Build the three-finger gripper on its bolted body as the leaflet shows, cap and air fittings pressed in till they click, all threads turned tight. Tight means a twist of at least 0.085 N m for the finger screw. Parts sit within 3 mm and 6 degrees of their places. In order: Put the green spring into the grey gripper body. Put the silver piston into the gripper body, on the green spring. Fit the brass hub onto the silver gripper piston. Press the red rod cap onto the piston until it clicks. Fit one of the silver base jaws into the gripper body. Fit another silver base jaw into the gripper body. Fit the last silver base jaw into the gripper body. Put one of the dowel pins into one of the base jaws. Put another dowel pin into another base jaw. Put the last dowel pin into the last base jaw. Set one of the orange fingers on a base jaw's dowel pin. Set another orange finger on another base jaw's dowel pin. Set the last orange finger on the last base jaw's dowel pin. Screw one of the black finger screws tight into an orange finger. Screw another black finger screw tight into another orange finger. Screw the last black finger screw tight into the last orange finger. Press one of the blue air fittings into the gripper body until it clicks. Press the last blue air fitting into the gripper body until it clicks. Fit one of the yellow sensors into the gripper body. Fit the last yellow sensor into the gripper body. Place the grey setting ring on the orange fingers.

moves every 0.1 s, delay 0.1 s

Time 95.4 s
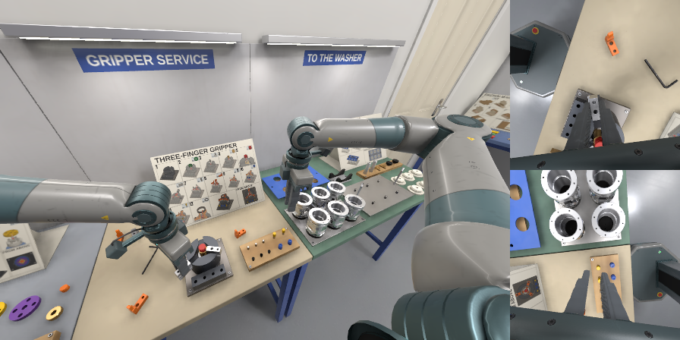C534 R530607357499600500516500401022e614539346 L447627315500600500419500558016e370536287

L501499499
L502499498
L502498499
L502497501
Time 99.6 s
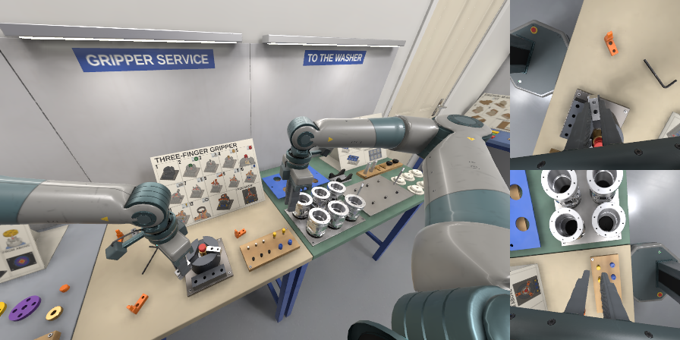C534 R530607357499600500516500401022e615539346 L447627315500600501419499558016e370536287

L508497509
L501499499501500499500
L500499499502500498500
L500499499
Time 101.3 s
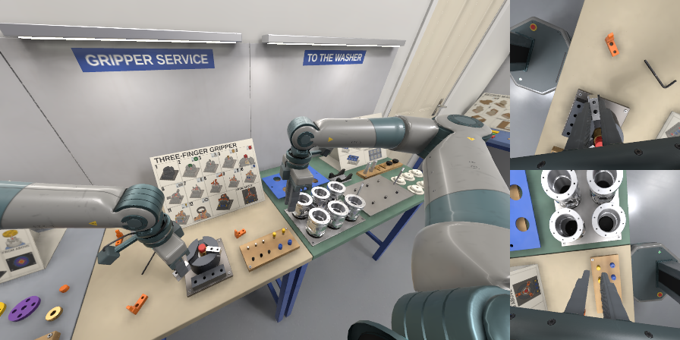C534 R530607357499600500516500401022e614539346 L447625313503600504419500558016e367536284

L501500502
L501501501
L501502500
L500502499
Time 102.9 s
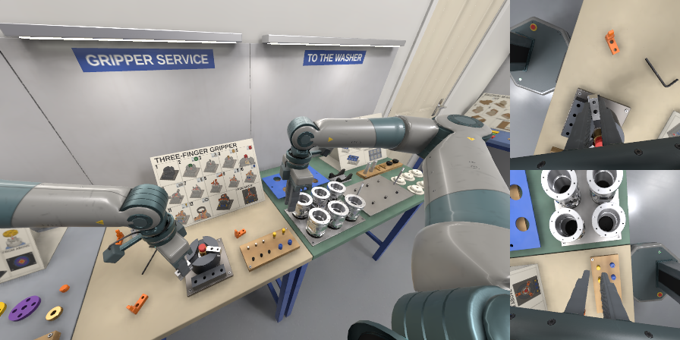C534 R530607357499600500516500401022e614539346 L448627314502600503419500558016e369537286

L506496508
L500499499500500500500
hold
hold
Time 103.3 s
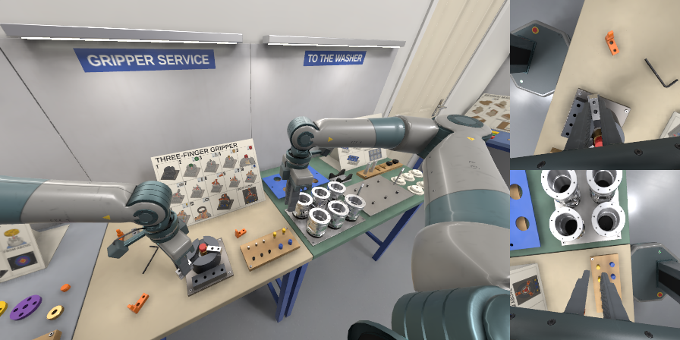C534 R530607357500600500516500401022e615539346 L448626315501600500419500558016e371537288

hold
hold
hold
hold
L499498498501500499500
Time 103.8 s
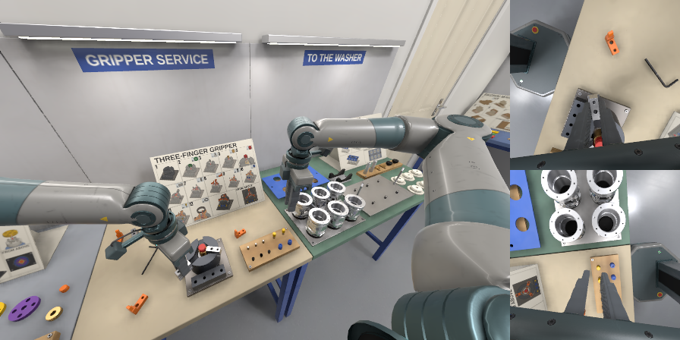C534 R530607357499600500516500401022e614539346 L448627315501600501419500558016e370537286

L498498496502500499500
L497497495
L496497494
hold
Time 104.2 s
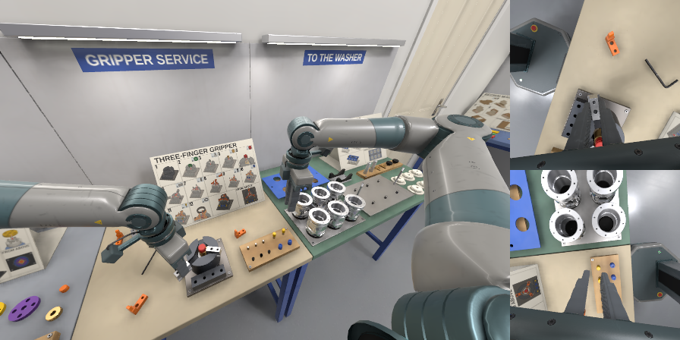C534 R530607357499600500516500401022e614539346 L447626314502600502419500558016e368537285

L498498497
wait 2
L500499499
L501498501
L502498502
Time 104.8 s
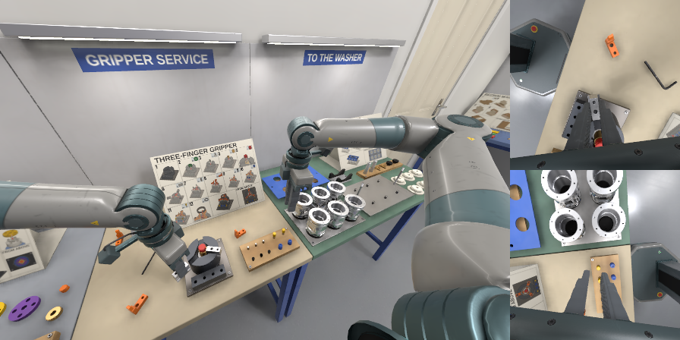C534 R530607357499600500516500401022e614539346 L446626313502600502419500558016e368537284

L502498503
L502500502
L501501501
L500502499
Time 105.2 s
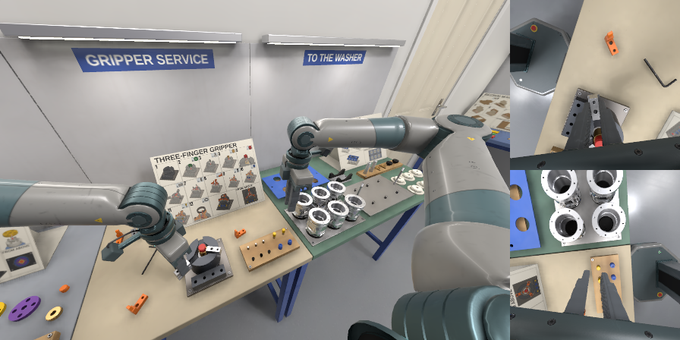C534 R530607357499600500516500401022e614539346 L447626314502600502419500558016e368537285

L499503499
L500502498
hold
hold
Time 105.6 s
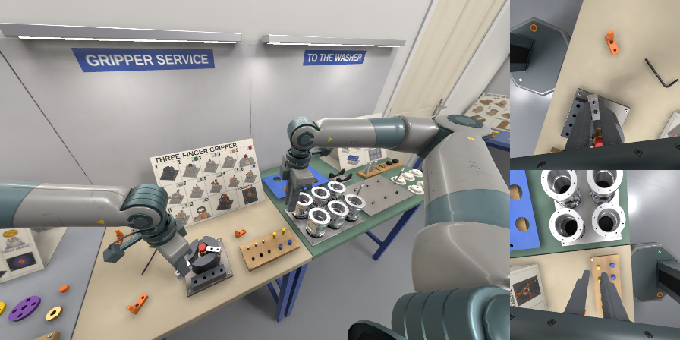C534 R530607357499600500516500401022e614539346 L447627314502600502419500558016e369538285

hold
L499499500
L498499500
L499498500
L500497500
L502497501
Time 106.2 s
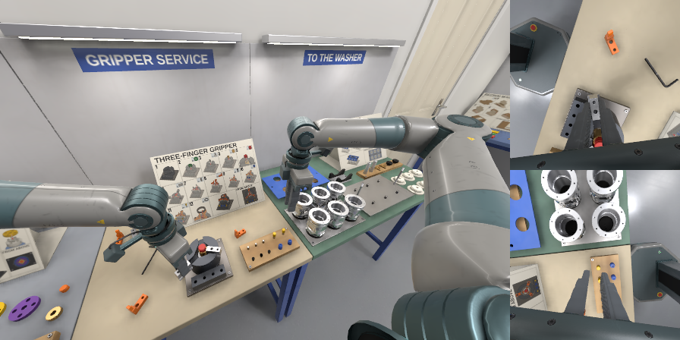C534 R530607357499600500516500401022e614539346 L447627315502600502419500558016e368538285

L503497503
L505497505
L506497506
L507497508
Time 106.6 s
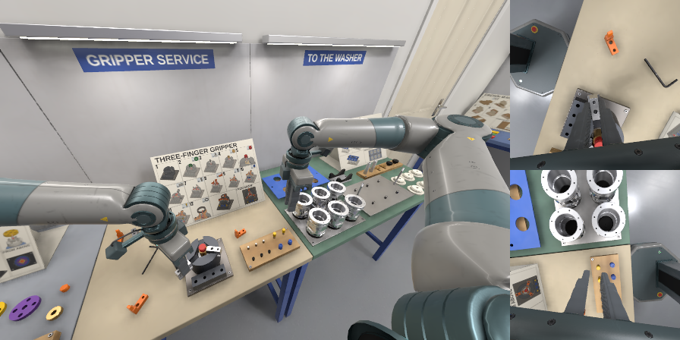C534 R530607357499600500516500401022e615539346 L448627315501600501419500558016e370538287

L500499499501500500500
L500498499502500499500
hold
L501498500
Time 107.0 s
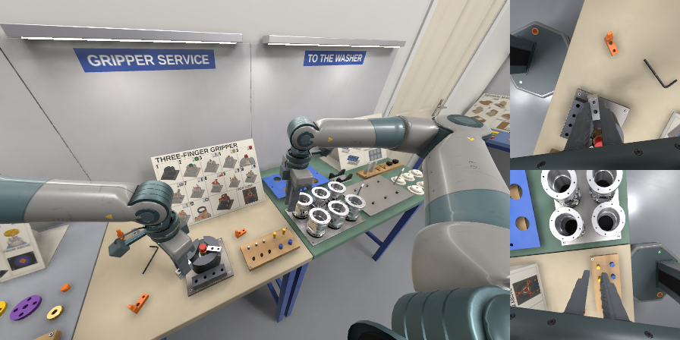C534 R530607357499600500516500401022e615539346 L448627315500600500419500558016e370537287

hold
hold
L501497499504500498500
L499496497504499497500
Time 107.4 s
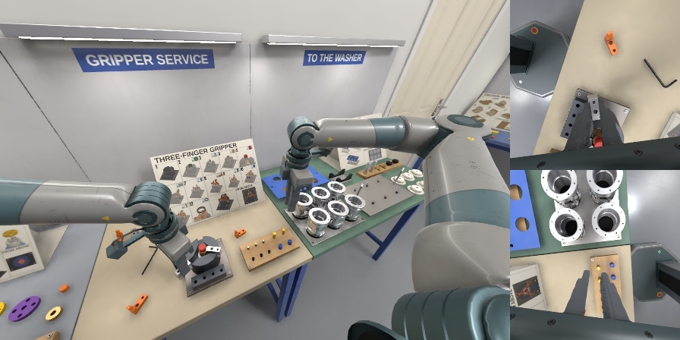C534 R530607357499600500516500401022e615539346 L447627315500600501419500558016e370537287

L498496495
L497497494
hold
hold
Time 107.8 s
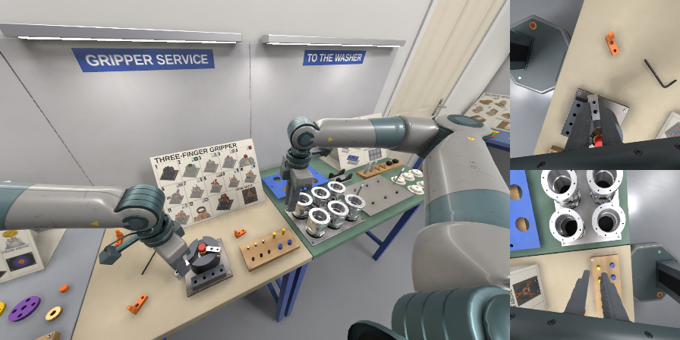C534 R530607357499600500516500401022e614539346 L447626314503600504418500557016e367538284

hold
hold
L500498500501501500500
L501497501
L502497502
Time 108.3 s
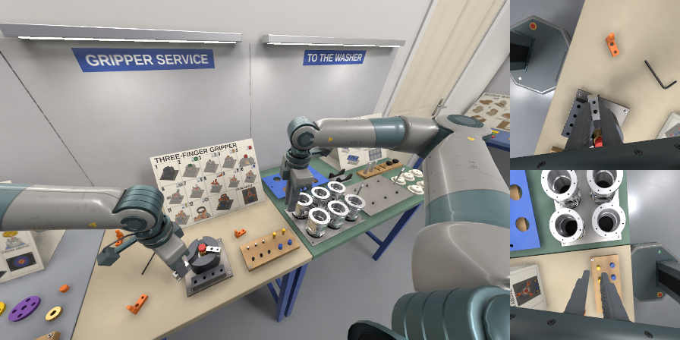C534 R530607357499600500516500401022e614539346 L447626314503600504418500558016e367538284

L502499502
hold
L501501500
hold
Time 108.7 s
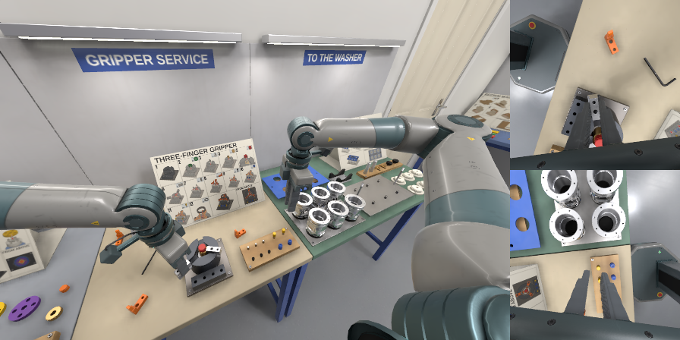C534 R530607357499600500516500401022e614539346 L447626314503600505419500558016e368538284

L500501499
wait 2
L501500500
L501499502
L503499503
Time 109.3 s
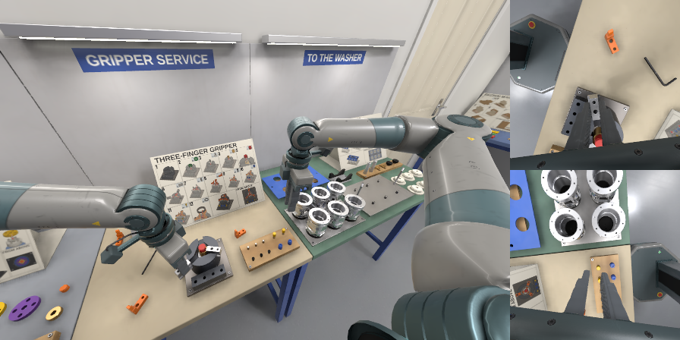C534 R530607357499600500516500401022e614539346 L448626315503600505419500558016e368538285

L503499504
L503498504
L503498504
L503498504
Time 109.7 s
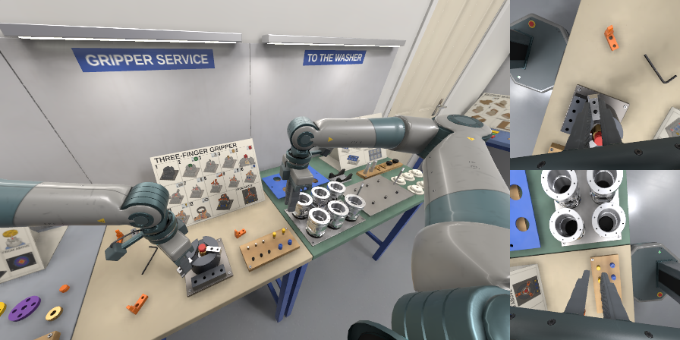C534 R530607357499600500516500401022e614539346 L449626316503600504419500558016e369538286

L504499504
L504499505
L504499505
L503498504
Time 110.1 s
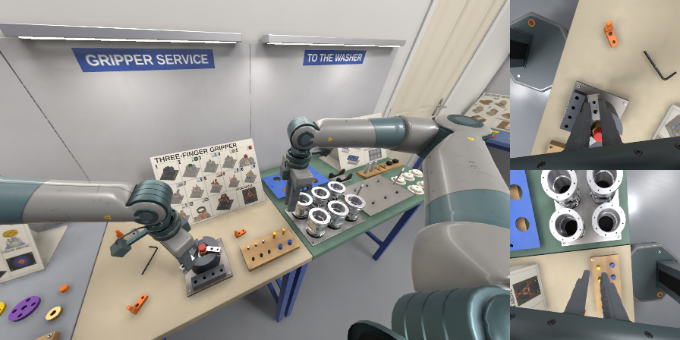C534 R530607357499600500516500401022e614539346 L450626318503600504419500558016e370538287

L503498504
L503498504
L504498504
L504498504
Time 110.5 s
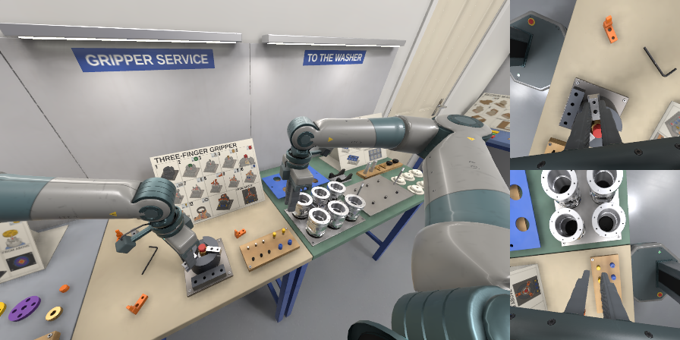C534 R530607357499600500516500401022e614539346 L451626320503600504419500558016e372538289

L503498504
L502498503
hold
hold
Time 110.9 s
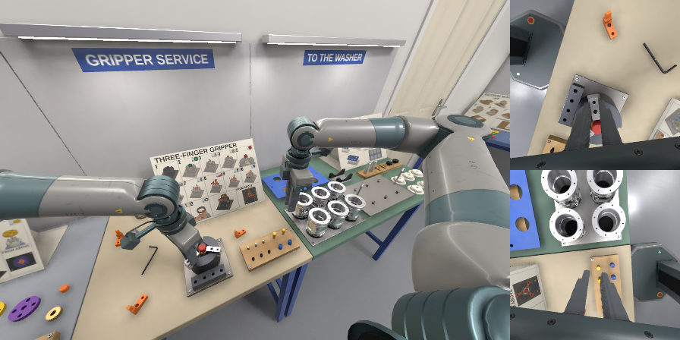C534 R530607357499600500516500401022e614539346 L452626321503600504419500558016e373538290

hold
L500499499499500501518
L499497499498501501500
L495489500498504501500
L488482503499508501500
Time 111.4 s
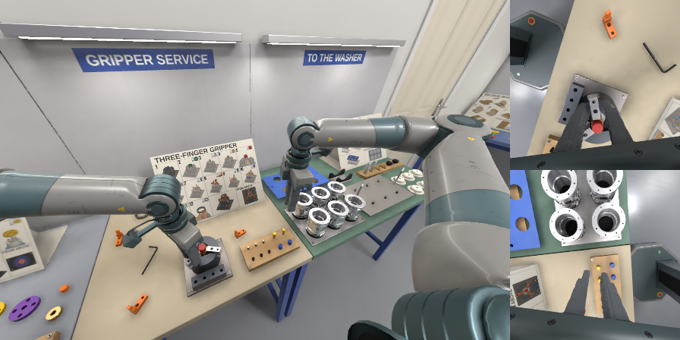C534 R530607357499600500516500401022e614539346 L453625322502600503419500558034e374538290

L472481510500518501500e485490484
L457487517501528501500e477496477
L446495522501536501500e472503473
L442500525501541501500e473510474
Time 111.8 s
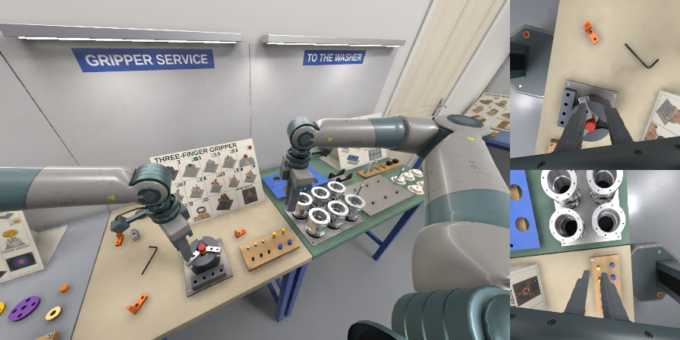C534 R530607357499600500516500401022e614539346 L445620325501600502430499572034e369535286

L443503525501543501500e478511478
L446505524501544501500
L448506523501544502500
L448507522501544502500
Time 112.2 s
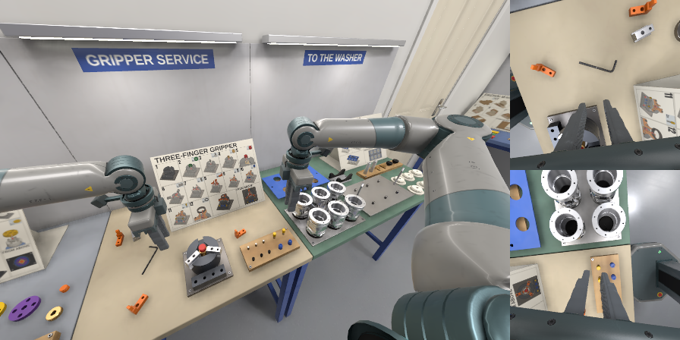C534 R530607357499600500516500401022e615539346 L426621334502600502472499596034e361538277

L448508522501544502500
L448509523501544501500
L447510524501544501500
L446511524502543501500e495512495
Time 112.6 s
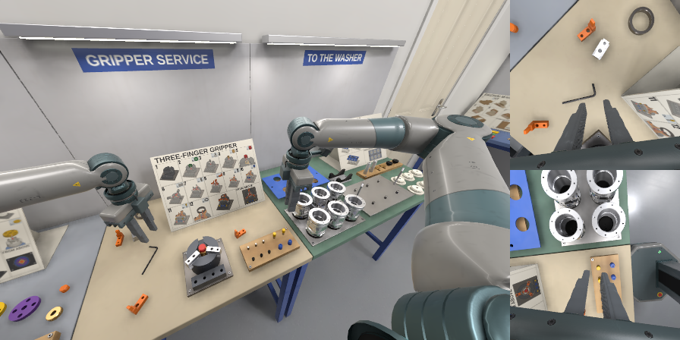C534 R530607357499600500516500401022e615539346 L409624342502600502523498597034e357543273

L447513523502540502500
L451513521502535502500
L461513517501527502500
L472511512501519501500
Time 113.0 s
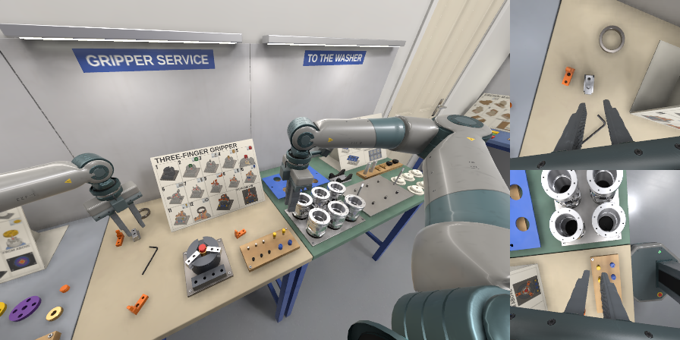C534 R530607357499600500516500401022e615539346 L391628350502600502565497576034e356547271

L485507507501511501500
hold
L498500500
hold
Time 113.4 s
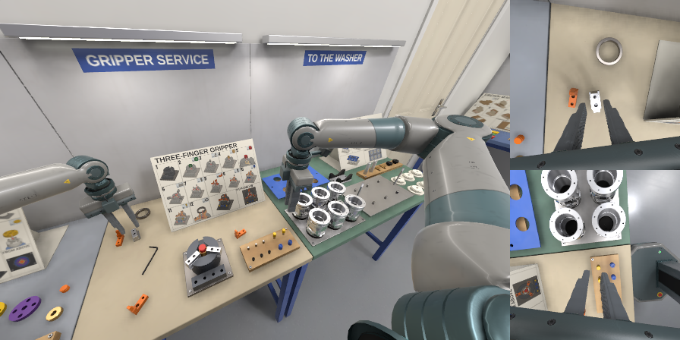C534 R530607357499600500516500401022e615539346 L384632353502600502577497564034e356550272

hold
L501509499499500501500
L501518500498500502500
L501524500
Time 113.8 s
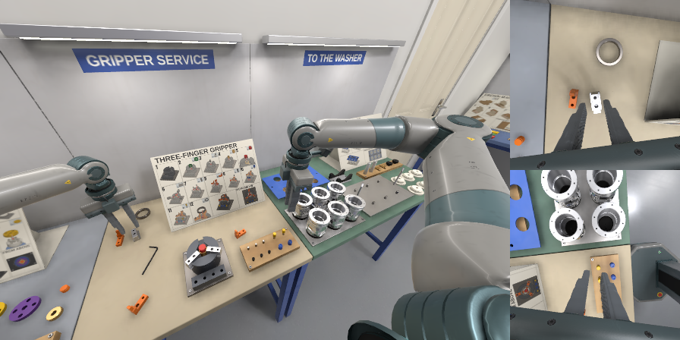C534 R530607357499600500516500401022e615539346 L384633353501600502577498564034e356550272

L500521500
L500513499
L500506498
hold
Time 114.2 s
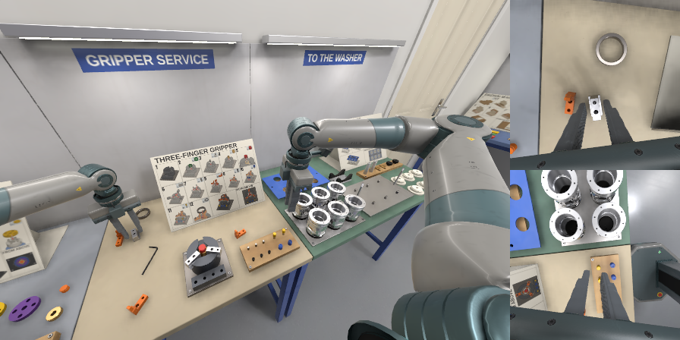C534 R530607357499600500516500401022e615539345 L384640354500600500577500564034e357554274

hold
hold
L500499499500500500466
hold
hold
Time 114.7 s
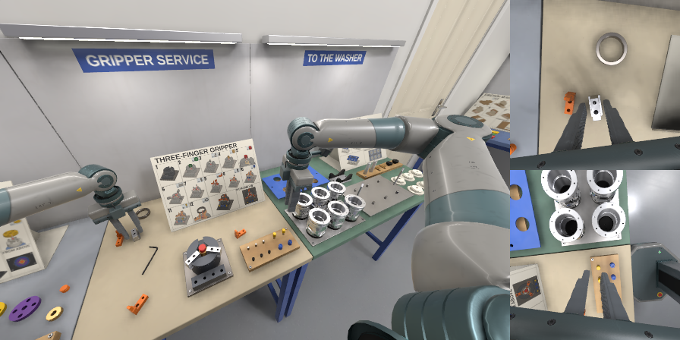C534 R530607357499600500516500401022e615539346 L384640354500600500577500564032e357554274

hold
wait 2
L501497499
L505487499500501500500
L512475498501502500500
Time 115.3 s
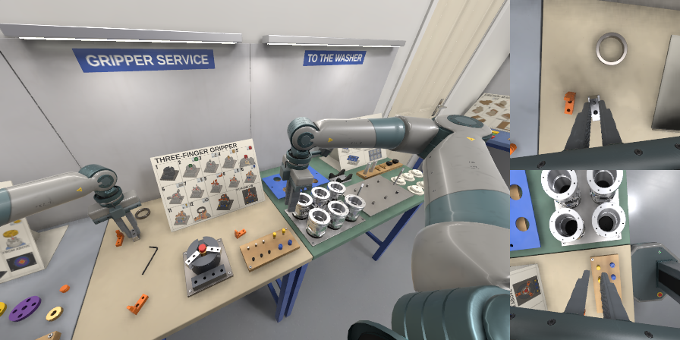C534 R530607357499600500516500401022e615539346 L384640353500600500577500564016e357554274

L528466497501504500500
L543464494500505500500e509478510
L556468493499507500500
L562473493499508500500
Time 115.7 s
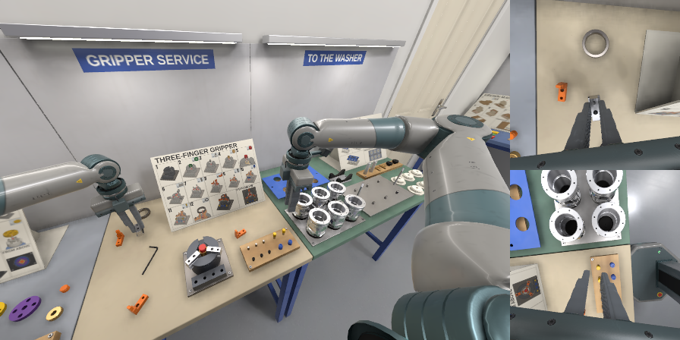C534 R530607357500600500516500401022e615539346 L394630353499600501580500560016e358549275

L566479493500508500500
L567482493500508499500
L567485492500508499500
L567487492500508499500
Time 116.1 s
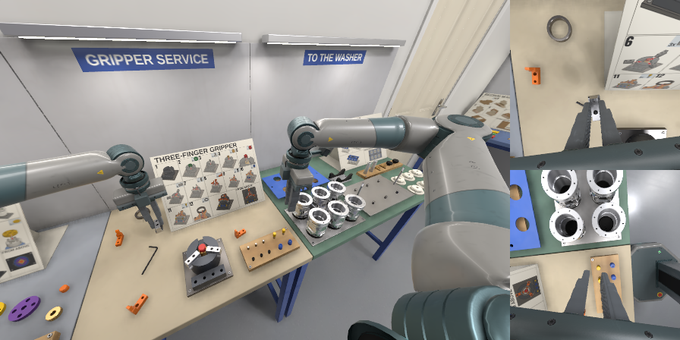C534 R530607357499600500516500401022e615539345 L416622351499600501585500552016e364543282

L568492492500507500500e532493529
L567495492500507500500e535494530
L562501493500506500500e534498528
L552507493500505499500e530504524
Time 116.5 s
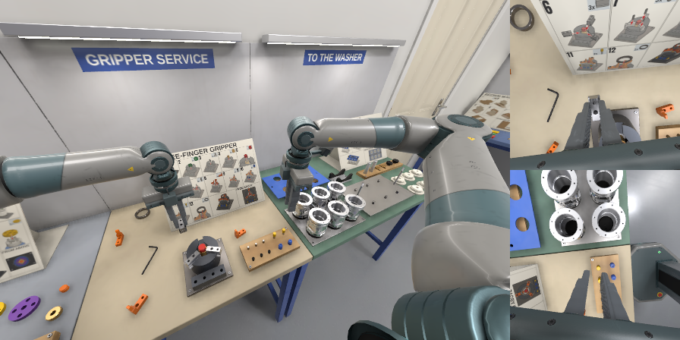C534 R530607357499600500516500401022e614539345 L439620348499600501589501545016e374540291

L533514495500503499500
L515517497
L503513498
hold
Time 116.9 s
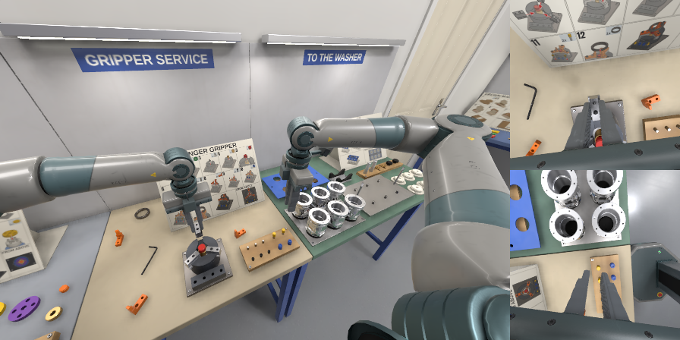C534 R530607357499600500516500401022e614539346 L450625347499600501591500542016e382542297

hold
hold
hold
L501498497
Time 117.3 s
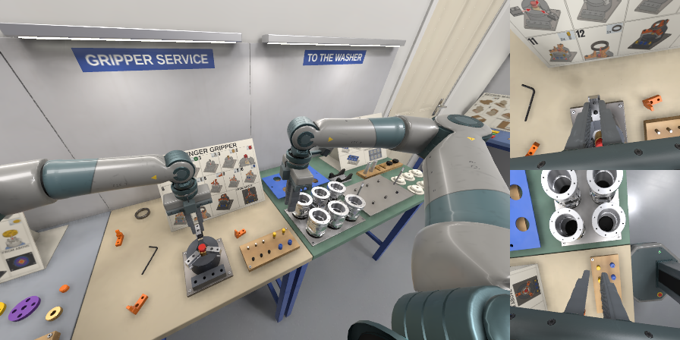C534 R530607357499600500516500401022e614539346 L450626347500600501591500542016e382543297

L501498496
L502498495
L502498495
L501499496
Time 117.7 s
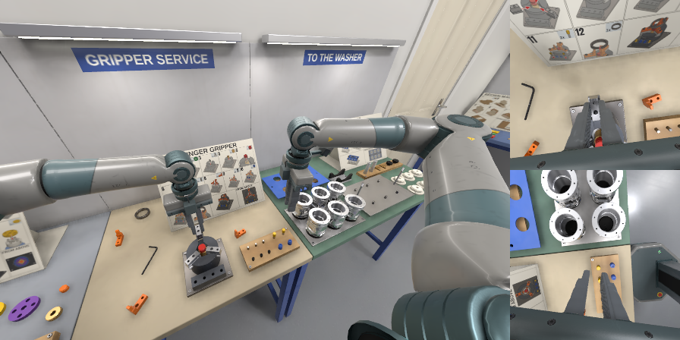C534 R530607357499600500516500401022e614539346 L450626346500600501591500542016e382543297

L500500497
L500501497
hold
L500502497
hold
L501502495
